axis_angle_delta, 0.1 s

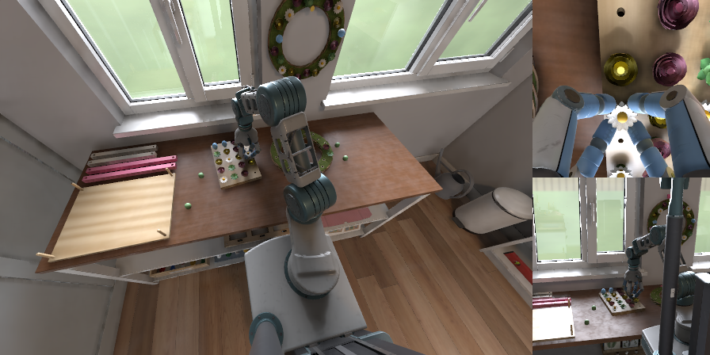R 624 109 827, 0 0 -100, 61 79 0, 27, tips 0 -22 157, 24 0 157, 0 24 157, -22 0 158. Base. Camera 11 148 1489, 56 -12 -82, -21 -98 0

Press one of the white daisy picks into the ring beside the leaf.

position: -0.2 -0.6 3.3; gripper: 1.2; thumb: 0.0 1.5 -0.8; index: -2.4 0.0 -1.3; middle: 0.0 -2.4 -1.4; ring: 2.6 0.0 -1.5
base: 0.0 0.0 0.0
